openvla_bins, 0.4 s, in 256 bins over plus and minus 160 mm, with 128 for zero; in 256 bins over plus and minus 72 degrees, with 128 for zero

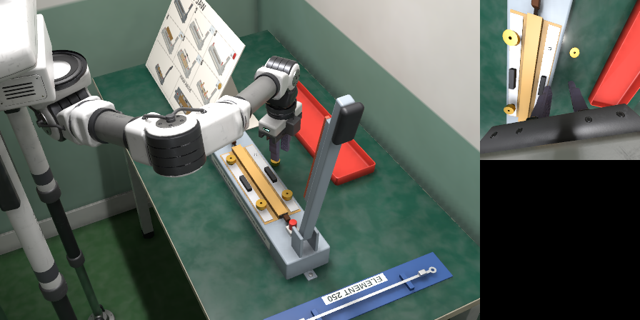R 96 -22 1392, 4 72 69, 60 -57 57, 33. Base. Camera 1055, -3 -73 -69

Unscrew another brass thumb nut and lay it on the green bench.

135 164 89 131 186 183 76 128 128 128
